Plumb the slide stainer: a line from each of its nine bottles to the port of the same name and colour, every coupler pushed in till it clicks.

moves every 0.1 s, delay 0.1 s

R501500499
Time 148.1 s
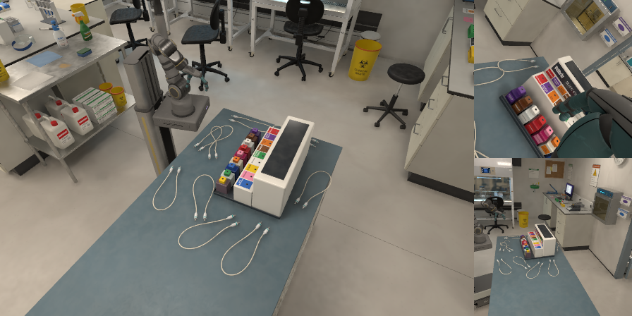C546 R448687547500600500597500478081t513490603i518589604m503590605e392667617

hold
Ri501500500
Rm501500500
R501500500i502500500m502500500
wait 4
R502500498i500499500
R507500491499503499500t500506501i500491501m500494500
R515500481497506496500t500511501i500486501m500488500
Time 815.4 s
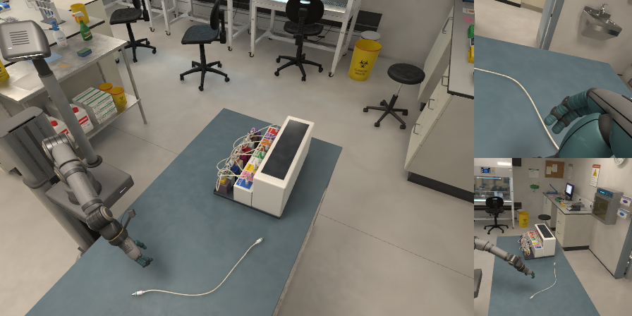C546 R415741365533590527550508414039t512514604i520566605m505565605e337674431

R525461483483499477500
R517469473481505483500
R508479467481509489500
R501487464482512494500
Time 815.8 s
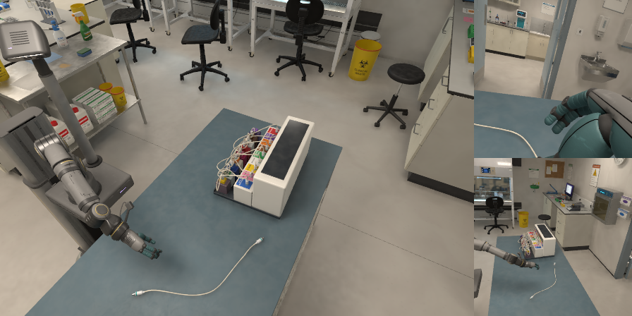C546 R424728363554582518554483418039t512514604i520566605m505565605e332673429

R495495466485512499500
R492500470489512502500
R491504477492510504500
R491507481494509505500
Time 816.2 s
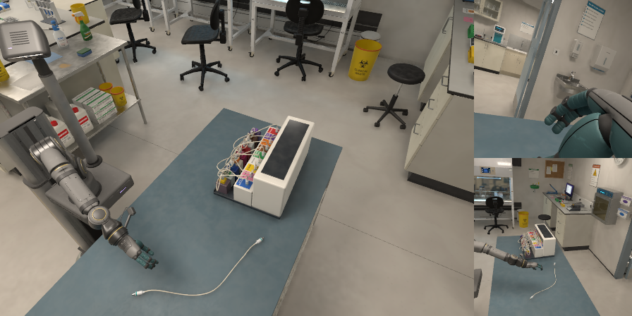C546 R425724350560580494541463417039t512514604i520566605m505565605e330674425

R490512485496508506500e512500504
R488515485498508508500e526500517
R486516486498508509500e536501525
R483519487499508512500e542504529
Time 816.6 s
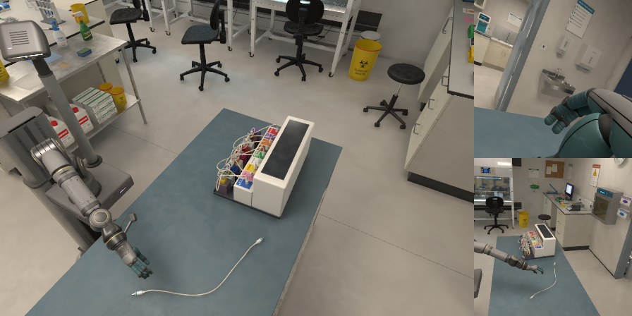C546 R422727345555582485536461415039t512514604i520566605m505565605e333675425

R480523488501508515500e542509528
R477527489502509518500
R473534492505508521500
R469543499509507525500
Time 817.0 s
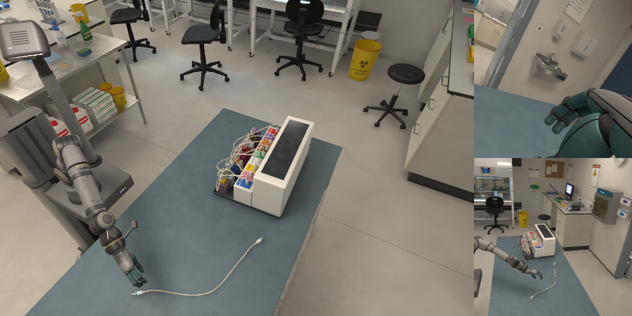C546 R415736341540590481534467412039t512514604i520566605m505565605e346677433

R468551506513504527500
R471555512515502526500
R477550513513500521500
R485540511510499514500
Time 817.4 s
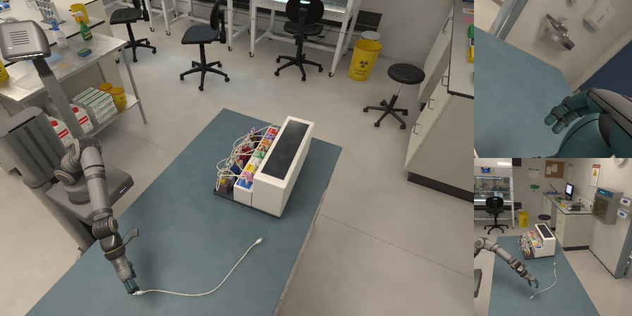C546 R405751342513599491535487407039t512514604i520566605m505565605e357684438

R492527507
R496515503503499503500
hold
hold
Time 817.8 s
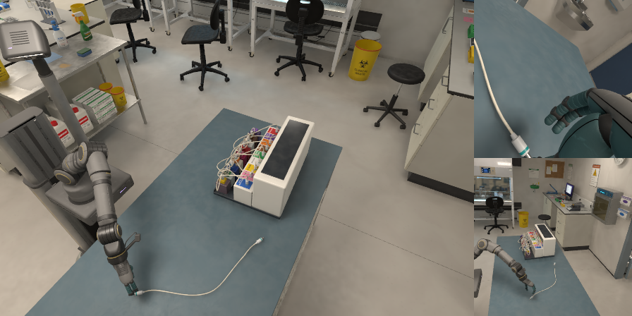C546 R401762345501600500537499407039t512514604i520566605m505565605e361688437

hold
hold
R502503498500503500500t500505500i500495500m500495500
R503508496500506500500
R506516494500510500500t500505500m500495500
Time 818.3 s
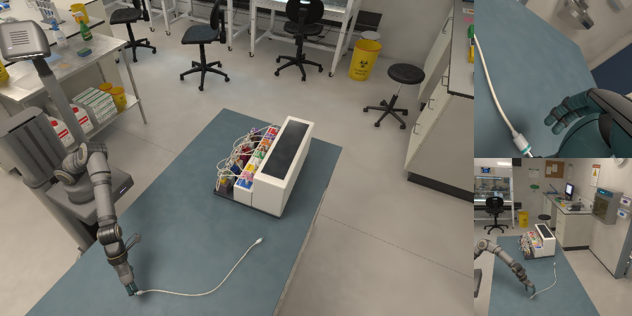C546 R401763345500600500536500407035t512516605i520563605m505563605e361688436

R507522492500513500500t500505500i500496500m500495500
R507525493500512500500t500504500i500496500m500496500
R505524494500510500500t500503500i500496500
R502522496t501504499i500499500
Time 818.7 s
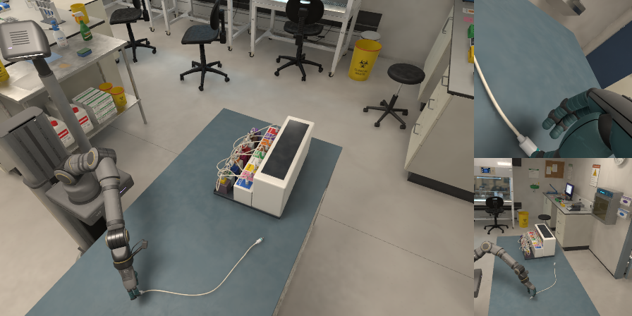C546 R403769343500600500524500403024t512521605i520558605m505557605e366695436

R501519498t500501500i500499500
R500516499t500504499i500499500m500498500
R500513500t501509498i499496499m500495499
Rt500502500i500499500m500499500
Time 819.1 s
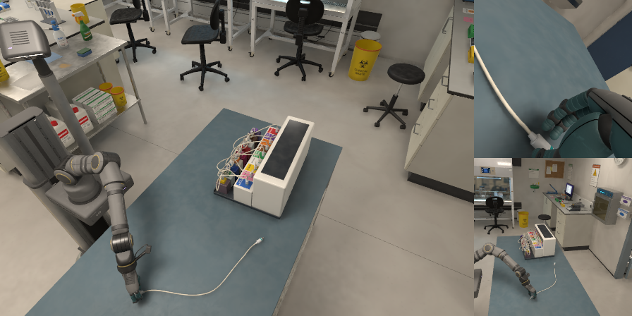C546 R404775342500600500521500402019t513524604i520556605m505556605e369700435

Rt500497501m500501501
Rm500503501
hold
Rt500498500
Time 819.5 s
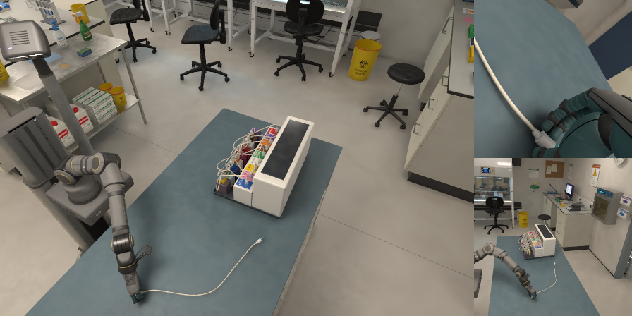C546 R404777342500600500521500402019t513524604i520556605m505556605e369700435

hold
Rt500505500i500496500m500495500
R499501499t500505500
Ri500496500m500494500
Rt500504500i500496500m500494500
Rt499500500i500496500m500499500
